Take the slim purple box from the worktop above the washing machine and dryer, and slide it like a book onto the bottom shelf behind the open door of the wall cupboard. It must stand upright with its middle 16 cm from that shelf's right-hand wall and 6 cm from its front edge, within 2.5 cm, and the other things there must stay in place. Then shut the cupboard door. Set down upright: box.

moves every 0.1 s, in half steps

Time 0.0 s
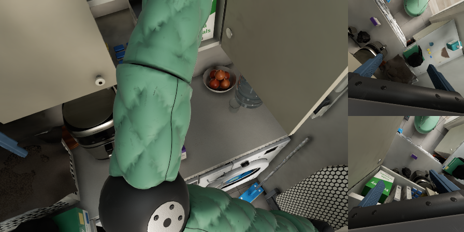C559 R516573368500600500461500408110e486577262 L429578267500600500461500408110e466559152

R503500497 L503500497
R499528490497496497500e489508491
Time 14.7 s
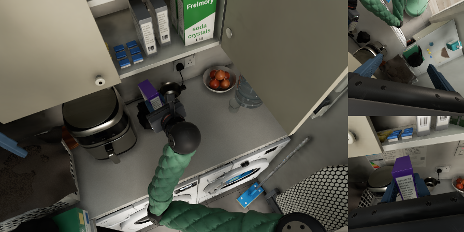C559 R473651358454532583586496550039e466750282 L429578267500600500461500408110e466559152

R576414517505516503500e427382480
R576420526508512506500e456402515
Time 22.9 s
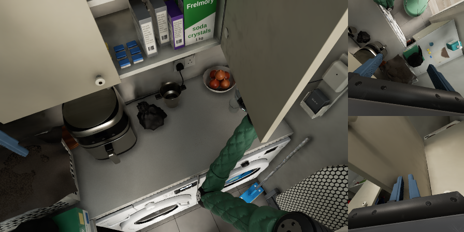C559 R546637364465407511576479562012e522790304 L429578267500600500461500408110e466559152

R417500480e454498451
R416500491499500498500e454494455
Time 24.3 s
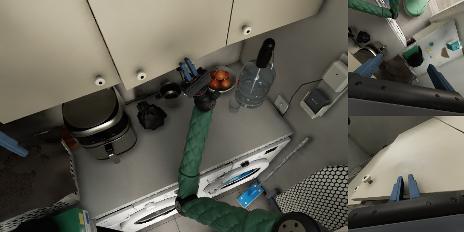C559 R498636384464407512576479562013e496778294 L429578267500600500461500408110e466559152

R484500525
R491498513
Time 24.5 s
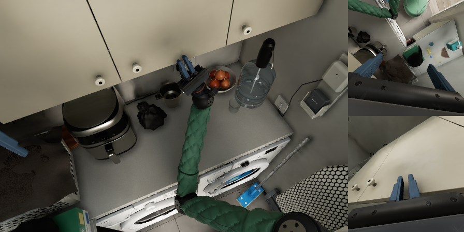C559 R496637387464407512576479562013e496777295 L429578267500600500461500408110e466559152

hold
hold
hold
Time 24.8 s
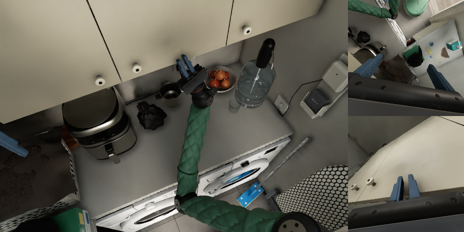C559 R496636387464407512576479562013e495777296 L429578267500600500461500408110e466559152

hold
R506512471500500500531
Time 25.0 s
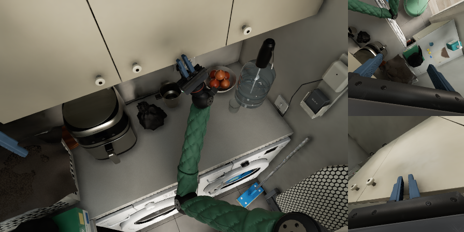C559 R496636387464407512576479562013e495777296 L429578267500600500461500408110e466559152

R509524445500500500540
R512532426500500500540e501528427
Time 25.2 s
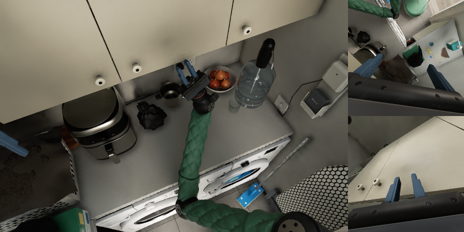C559 R497640380464408512576479562038e497780291 L429578267500600500461500408110e466559152

R514532419501500502540
R513534423501500502540
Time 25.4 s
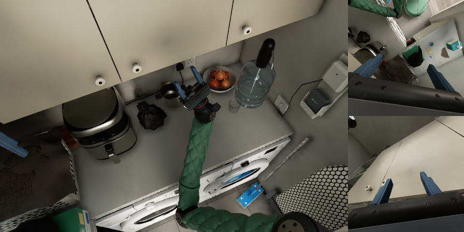C559 R498643374464407513576479562068e496783282 L429578267500600500461500408110e466559152

R511528436502500499540
R507518460502500499522
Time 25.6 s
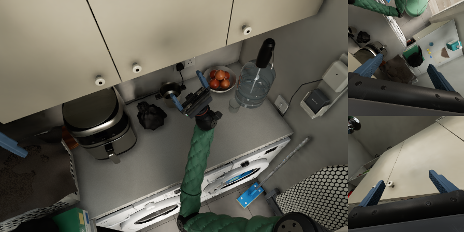C559 R499646366464408512576479562110e498786275 L429578267500600500461500408110e466559152

R506504484
hold
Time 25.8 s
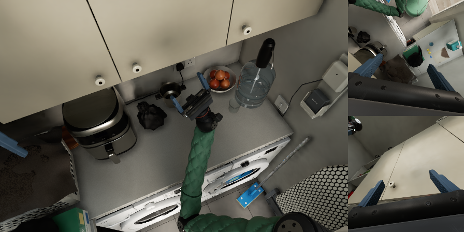C559 R499646366464407512576479562110e498786273 L429578267500600500461500408110e466559152

R501500498
hold
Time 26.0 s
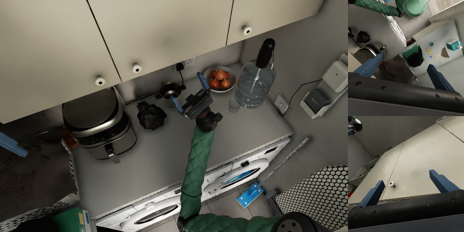C559 R499646366464407512576479562110e498786273 L429578267500600500461500408110e466559152

hold
hold
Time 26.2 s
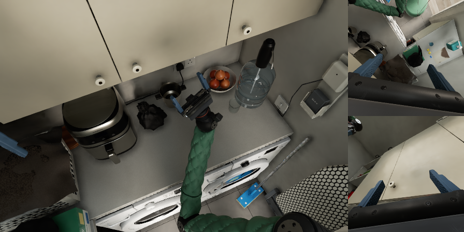C559 R499646366464407512576479562110e498786273 L429578267500600500461500408110e466559152

hold
hold
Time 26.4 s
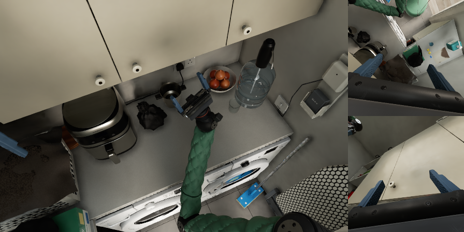C559 R499646366464407512576479562110e498786273 L429578267500600500461500408110e466559152

hold
hold
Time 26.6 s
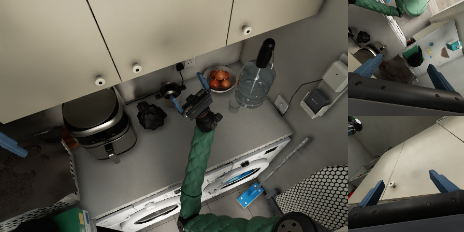C559 R499646366464407512576479562110e498786273 L429578267500600500461500408110e466559152

done
